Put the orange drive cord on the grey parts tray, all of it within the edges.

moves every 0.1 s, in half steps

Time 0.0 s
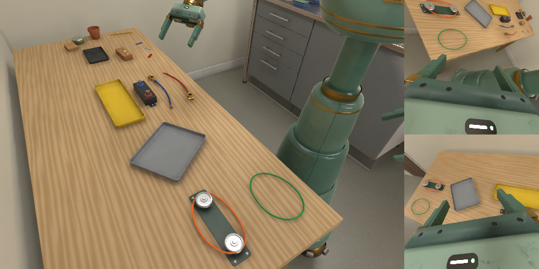C543 R477590463461561431414502551110e563528513 L618609370423559526510471595110e700547408

hold
R500498500 L500498500
hold
Re501504506 Le506508501
Re501508508 Le508514501
Re502510510 Le511518502
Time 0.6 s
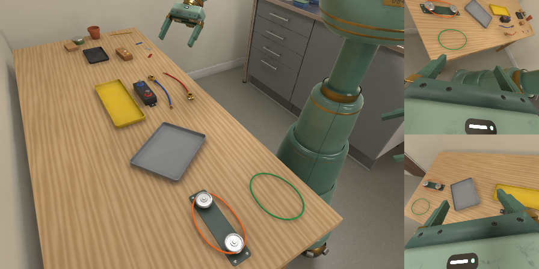C543 R477590463461561431414502551110e563529514 L618609370423559526510471595110e701548409

Re502510512 Le513518502
R500498500e502510514 L500498500e514522499
Re502512514 Le514524499
Re501514516 Le516526499
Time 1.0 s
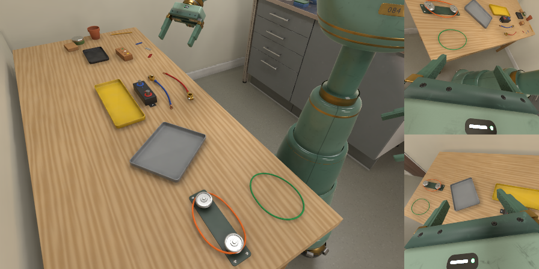C543 R477590463461561431414502551110e564531517 L618609370423559526510471595110e703552409

Re501516516 Le518530499
Re501516518 Le518532497
Re501516518 Le518534497
Re501518518 Le517534495
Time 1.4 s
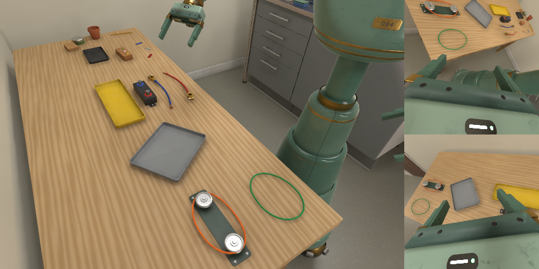C543 R477590463460561431414502551110e564534521 L618609370423559526510471595110e707559408

Re501518516 Le517534493
Re499516516 Le517534493
Re499516516 L498498500e515534493
Re501516514 Le515534491
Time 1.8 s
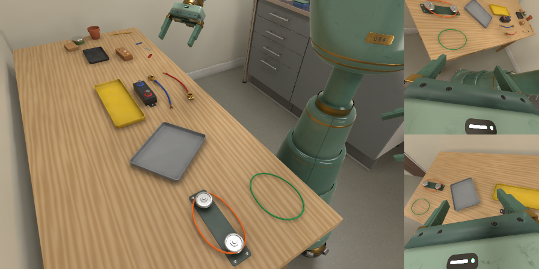C543 R477590463460561431414502551110e564538524 L618609370423559526510471595110e711566407

Re500516512 Le514532489
Re500516512 Le514532489
Re498516513 Le514532489
Re500516510 Le512534488
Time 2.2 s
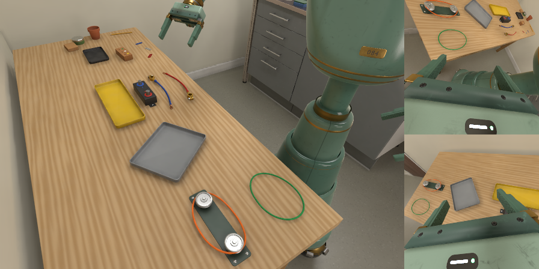C543 R477590463461561431414502551110e564541527 L618609370423559526510471595110e714573405

Re501522508 Le512534488
Re505528503 L498500500e512534486
Re506534501 Le511532484
Re506534501 Le511532484
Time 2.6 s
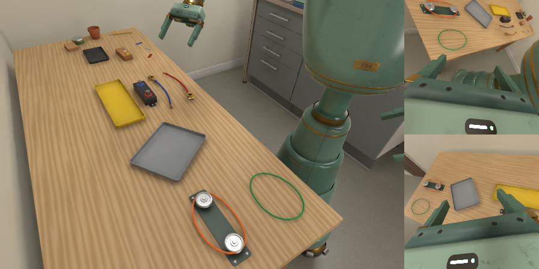C543 R477590463461561431414502551110e564546528 L617609370423559526510471595110e716580402

Re504530499 Le510528486
Re504524499 Le508524488
R502502500e502520500 L500500500e504518491
Re502516500 Le503514493
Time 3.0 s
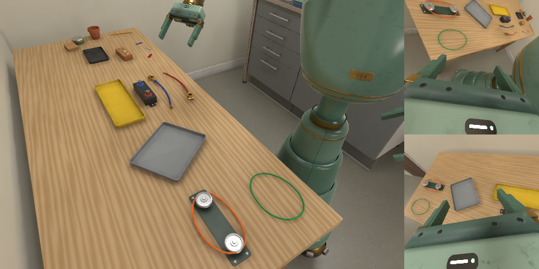C543 R477590463461561431414502551110e565551528 L618609370423559526510471595110e718585399

hold
Re500510498 Le501508496
hold
hold
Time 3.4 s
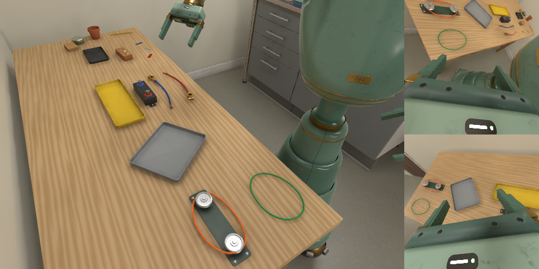C543 R477590463461561431414502551110e565554528 L618609370423559526510471595110e718587398

L500500500
hold
hold
R502502498500500500497
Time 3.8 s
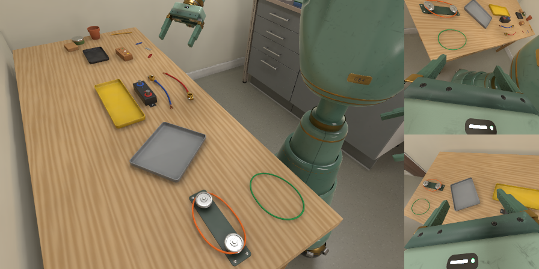C543 R477590463461561431414502551109e565553528 L618609370423559526510471595110e718587398

R507510484500496500500e503522491
R516520467500492500493e502544479
R526532444500488500500e505570462
R533540427502486500492e506588446
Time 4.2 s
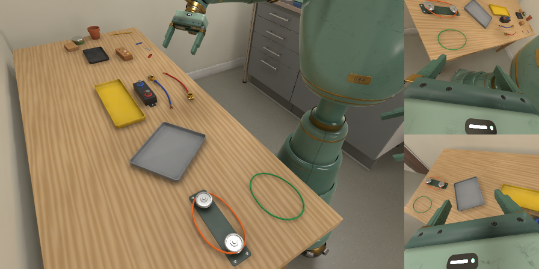C543 R480594456464561429412502547100e566562524 L618609370423559526510471595110e718587398

R538548418502484500500e503576449
R539550414502482502493e496554458
R541552411502482502500e493544463
R543552411502482500492e493542461
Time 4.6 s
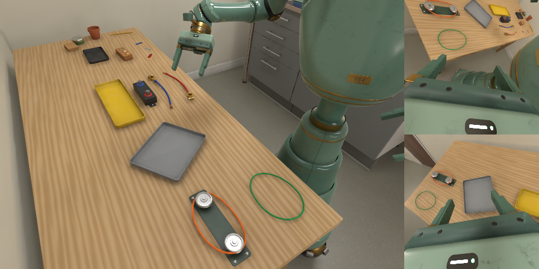C543 R489606436474562426406501534077e566576514 L618609370423559526510471595110e718587398

R543550413502482500500e491542459
R541550413502482500492e490540457
R541552413502482500500e491540453
R541552413502482500493e491540449
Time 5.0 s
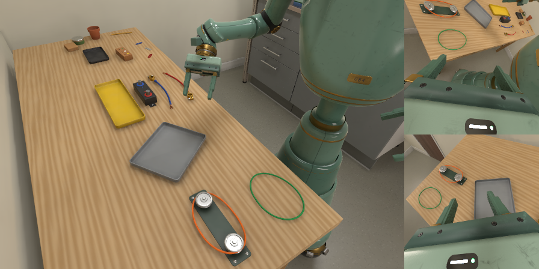C543 R498617417484562424402500521062e564585504 L618609370423559526510471595110e718587398

R542550415502482500500e492538447
R544550415502482500492
R543550413502482500500
R541552413502482500493
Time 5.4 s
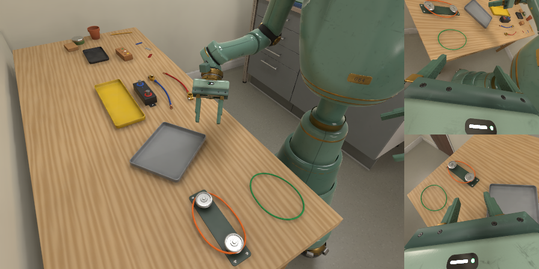C543 R505627401493563423400500510054e562592492 L618609370423559526510471595110e718587398

R541550413502482500500
R542550415502482500492
R542550415502482500500
R542550415502484500492e497522427
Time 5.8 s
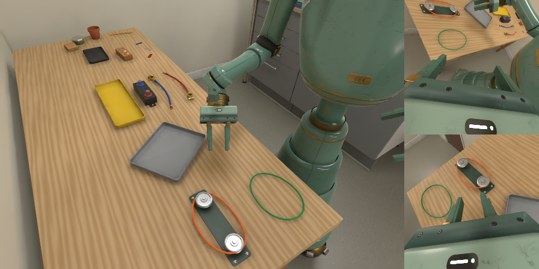C543 R515639380504564423400500495031e560598479 L618609370423559526510471595110e718587398

R542550415502484502500e496518423
R542550415502482502494e493514426
R540548420502482500500
R536542428502486500497
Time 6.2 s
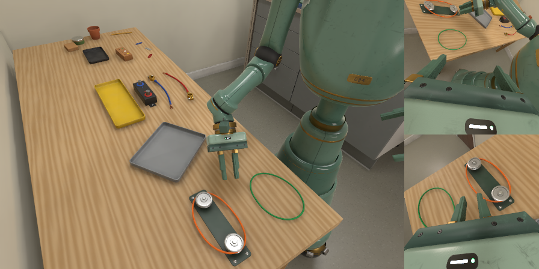C543 R523649364513565425401500483025e558601463 L618609370423559526510471595110e718587398

R526532444502490500500
R520522462500492500500
R509512482
hold
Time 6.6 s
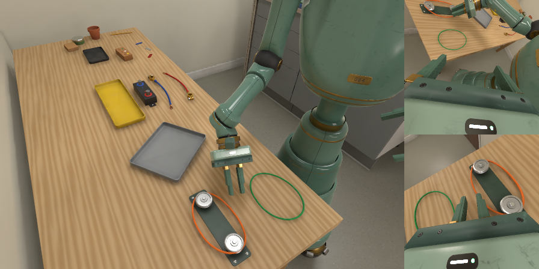C543 R527654355517565426403500477022e556601454 L618609370423559526510471595110e718587398

hold
hold
R503504485
R506510468502500502500
R510514453502498502500
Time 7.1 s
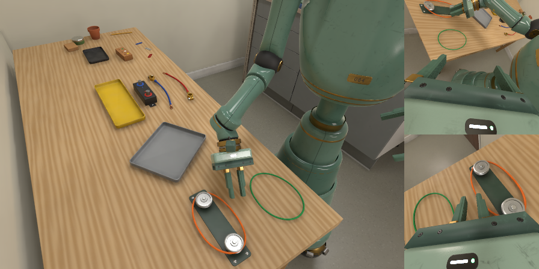C543 R527655352517566427403500477022e556601451 L618609370423559526510471595110e718587398

R510518445502498500500
R512520441502500500500
R512520443502500502500
R510524455
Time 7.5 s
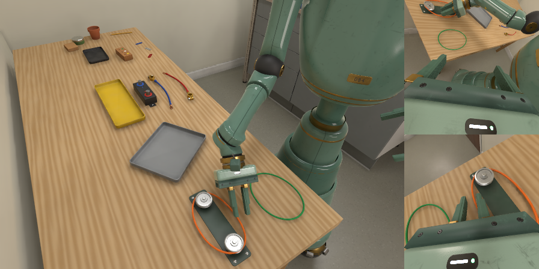C543 R530659340518567428403500476022e554599439 L618609370423559526510471595110e718587398

R506526468
R505526483
R503522491
R502514498
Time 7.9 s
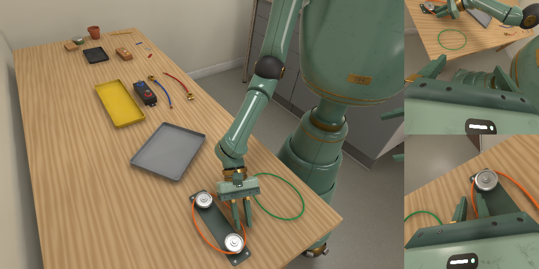C543 R531664335517567428403500476022e552597432 L618609370423559526510471595110e718587398

hold
hold
R500498500500500500478
hold
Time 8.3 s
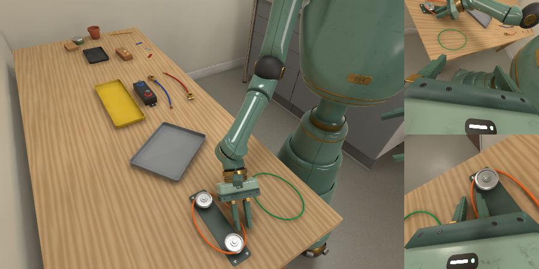C543 R531665335517567428403500477020e552597432 L618609370423559526510471595110e718587398

hold
hold
hold
hold
R505492485
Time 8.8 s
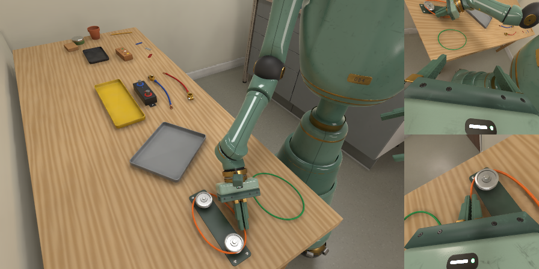C543 R531665335517567428403500477003e552597432 L618609370423559526510471595110e718587398

R511484470
R510470464498500498500
R503462471
R486456490
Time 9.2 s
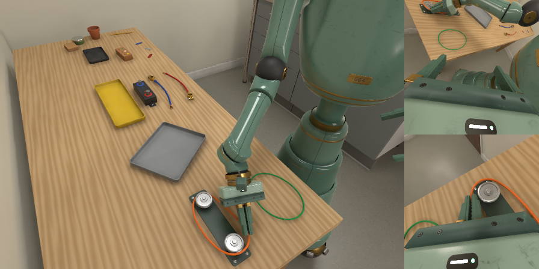C543 R532660328517566427403500477003e553596428 L618609370423559526510471595110e718587398

R474456513
R464466539
R461476556
R459478564
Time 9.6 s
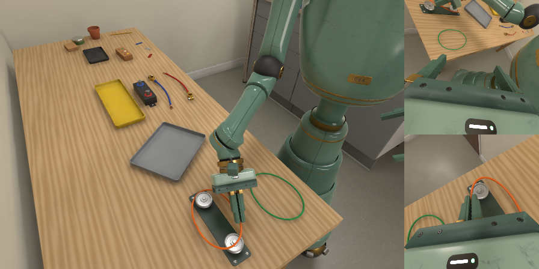C543 R526653335517566427403500477003e552598435 L618609370423559526510471595110e718587398

R453472565
R448460560
R445450557
R442444551
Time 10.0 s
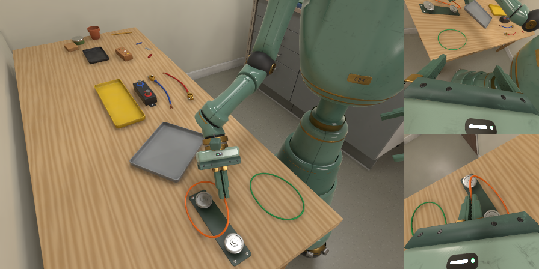C543 R515644348517566427403500477003e547599446 L618609370423559526510471595110e718587398

R438440548
R430438541
R426438538
R422442543498502500500
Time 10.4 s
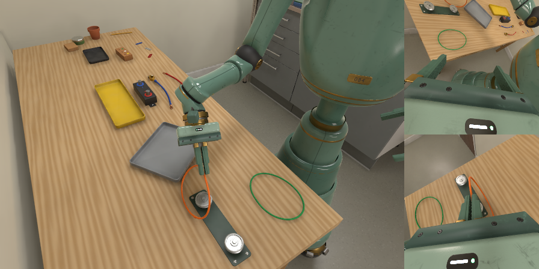C543 R501632357518566427403500477003e537597453 L618609370423559526510471595110e718587398

R422448551500508500500
R424462565500518500500e477490539
R427476578500526500500e498496547
R428486586500532500500
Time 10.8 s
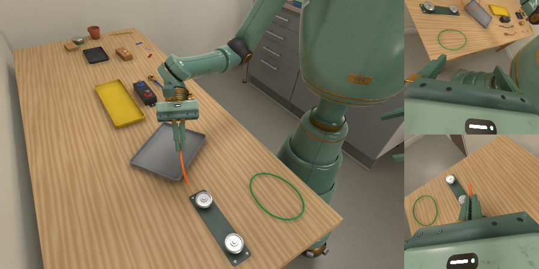C543 R485624371509566425401500488003e532595462 L617609370423559526510471595110e718587398

R429490590500536500500
R431492592500538500500
R432492594500536500500
R433494591500536502500e519500535
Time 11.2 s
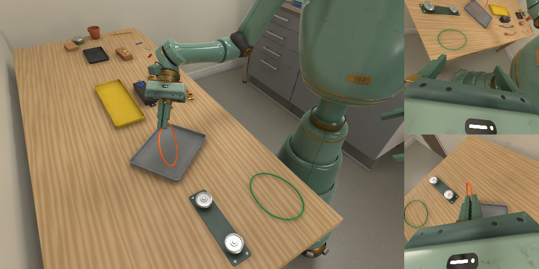C543 R471621390490566426401500514003e534594473 L618609370423559526510471595110e718587398

R438494586500534502500e519500527
R446494575500530500500
R456496561500524500500
R467498545500518500500
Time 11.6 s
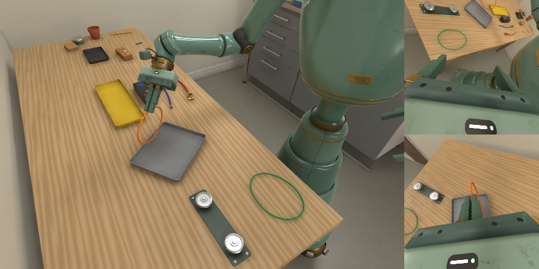C543 R460620405475566429406500533003e537594478 L618609370423559526510471595110e718587398

R479498530500512500500
R488498514
hold
hold
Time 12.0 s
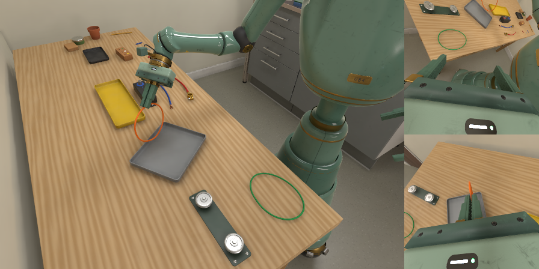C543 R456620410470566431408500540003e537593479 L618609370423559526510471595110e718587398

hold
hold
hold
hold
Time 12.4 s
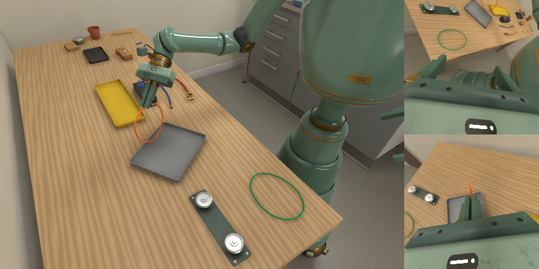C543 R456620410470566431408500540003e537593479 L618609370423559526510471595110e718587398

hold
hold
hold
hold
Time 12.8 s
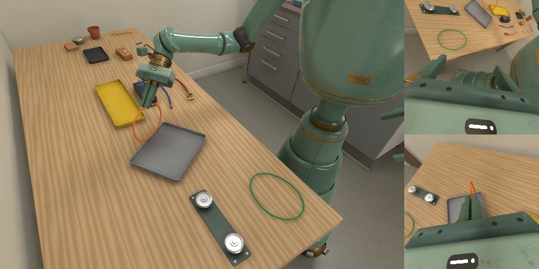C543 R456620410470566431408500540003e537593479 L618609370423559526510471595110e718587398

hold
hold
hold
R502516502
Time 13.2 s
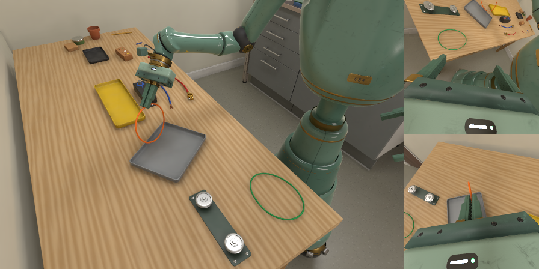C543 R456620410470566431408500540003e537593479 L618609370423559526510471595110e718587398

R505536503
R510550500
R520554496
R544550486
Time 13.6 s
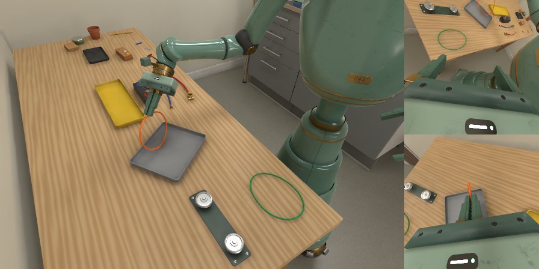C543 R458629410470566431408500540003e541595477 L617609370423559526510471595110e718587398

R568544473e565522480
R577546468
R574552468
R562562474
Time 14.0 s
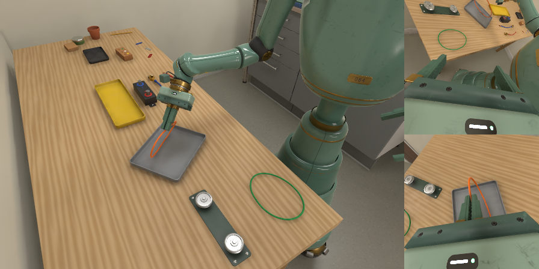C543 R473640404470566431408500540003e554599473 L618609370423559526510471595110e718587398

R555570478502500500500
R543572482504500499500
R534570486504500499500
R521564492504500497500
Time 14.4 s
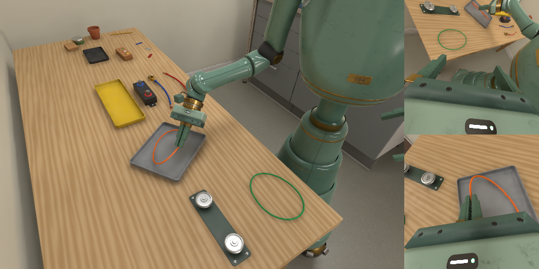C543 R482655399470567432408500540003e561600469 L618609370423559526510471595110e718587398

R513556496504500497500
R506542499
R502528502
R500514502
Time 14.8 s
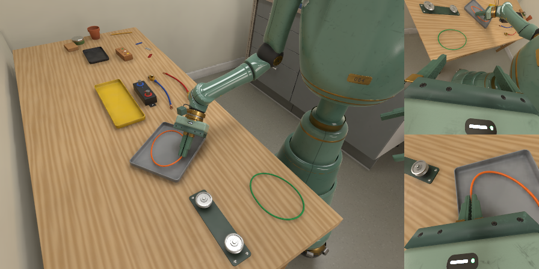C543 R484664399471568433408500540003e560601466 L618609370423559526510471595110e718587398

hold
hold
hold
R500500500500502500511
hold
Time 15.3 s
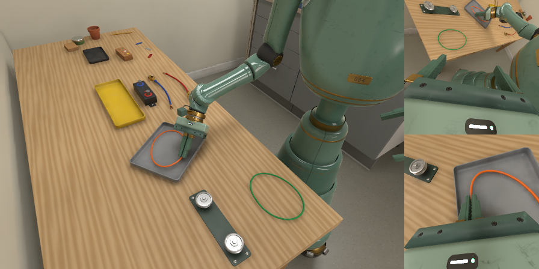C543 R484665399471568433408500540012e560601466 L618609370423559526510471595110e718587398

hold
hold
R503488504
R503470508
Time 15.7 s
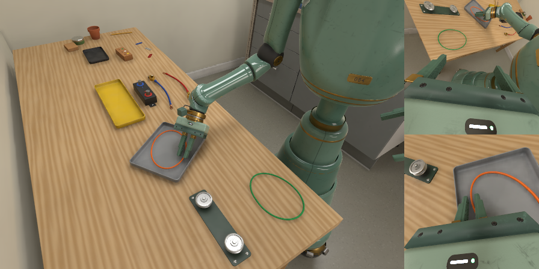C543 R484664399470568433409500541014e561601466 L617609370423559526510471595110e718587398

R507448515500498500533
R511426525
R517414536500500500540
R518412542500500500540
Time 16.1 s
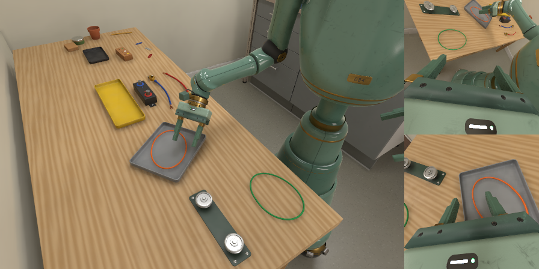C543 R487650404471569434408500540063e566599473 L617609370423559526510471595110e718587398

R517424538500500500540
R513444528500500500522
R507466517
hold
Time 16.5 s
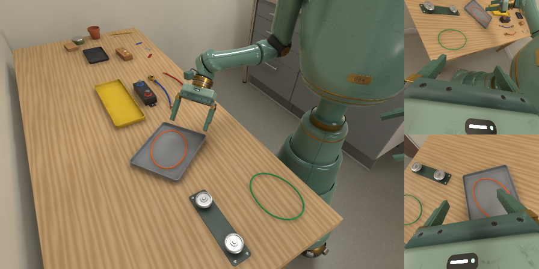C543 R489638410470569434409499541110e570597480 L618609370423559526510471595110e718587398

R500496500
hold
hold
hold
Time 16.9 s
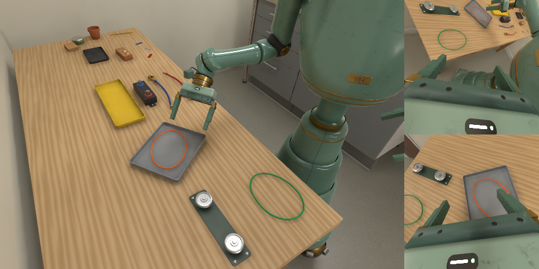C543 R489637410470569434409500541110e570597480 L618609370423559526510471595110e718587398

hold
hold
hold
hold
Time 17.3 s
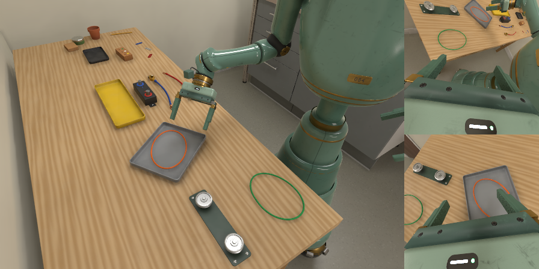C543 R489637410470569434409500540110e570597480 L618609370423559526510471595110e718587398

done
